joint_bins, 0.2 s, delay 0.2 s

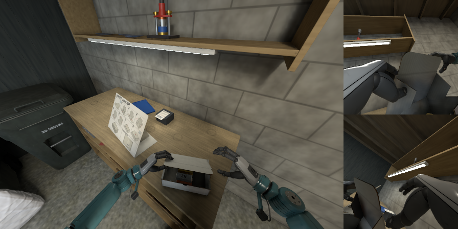R joints -2 35 -16 104 133 -34 -85, 417 -126 214, 37 78 -50, 46 31 83, 74, tips 14 1 124, 21 90 126, 4 90 125. L joints -4 18 -13 89 133 -45 -92, 407 90 145, 34 -85 -39, -56 15 -81, 16, tips 15 -40 122, 21 -72 125, 4 -69 124. Torso joints 453. Base. Head 11 37. Camera 114 17 674, 78 16 -61, 20 -98 0

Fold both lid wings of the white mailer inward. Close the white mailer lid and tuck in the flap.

141 134 105 143 119 156 142 194 128 128 128 128 128 128 128 128 128 128 128 128 128 128 128 128 0 129 126 127 128 130 128 129 129 128 128 128 128 128 128 128
